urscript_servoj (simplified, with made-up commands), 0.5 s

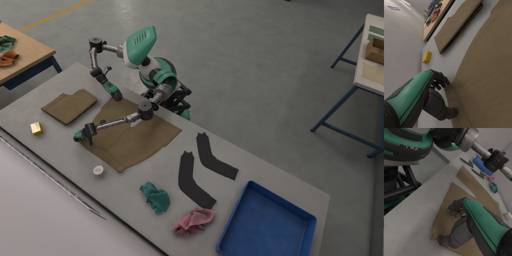R joints 128 52 -98 122 128 -61 -47, 402 -39 27, -1 2 -100, -31 95 2, 61, tips 15 9 124, 21 85 126, 4 85 125, -12 86 122, -27 84 111. L joints 118 32 -94 48 123 -64 -66, 751 197 27, 21 4 -98, -30 95 -3, 60, tips 15 -10 125, 21 -84 125, 4 -85 126, -13 -85 121, -27 -87 109. Torso joints 91. Base. Camera 708 1108 1161, -41 -40 -82, -75 66 5
right: servoj([2.2317, 0.9016, -1.7170, 2.1214, 2.2422, -1.0591, -0.8136])
right: rq_move(94)
right: set_thumb([0.015, 0.009, 0.124])
right: set_index([0.021, 0.085, 0.126])
right: set_middle([0.004, 0.085, 0.125])
right: set_ring([-0.012, 0.086, 0.122])
right: set_little([-0.027, 0.084, 0.111])
left: servoj([2.0527, 0.5671, -1.6420, 0.8398, 2.1467, -1.1256, -1.1584])
left: rq_move(96)
left: set_thumb([0.015, -0.010, 0.125])
left: set_index([0.021, -0.084, 0.125])
left: set_middle([0.004, -0.085, 0.126])
left: set_ring([-0.013, -0.085, 0.121])
left: set_little([-0.027, -0.087, 0.109])
set_torso([0.091])
set_base([0.000, 0.000, 0.0000])

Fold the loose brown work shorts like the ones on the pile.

right: servoj([2.2049, 0.9016, -1.7295, 2.1242, 2.2155, -1.0398, -0.8232])
right: rq_move(93)
right: set_little([-0.028, 0.088, 0.109])
left: servoj([2.0275, 0.5648, -1.6357, 0.8344, 2.1419, -1.1109, -1.1708])
left: rq_move(94)
left: set_thumb([0.015, -0.009, 0.125])
left: set_little([-0.027, -0.088, 0.109])
set_base([0.000, 0.000, 0.0001])
